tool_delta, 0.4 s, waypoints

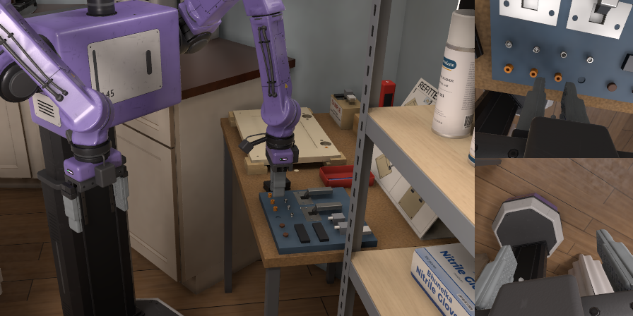R -258 568 915, 0 100 0, -67 0 -74, 94. L 106 692 1236, 0 100 1, 15 1 -99, 21. Base. Camera 1548, 0 44 90, 100 -1 0

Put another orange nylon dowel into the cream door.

R500499500500500499500 L495506506499500500499 B500500500
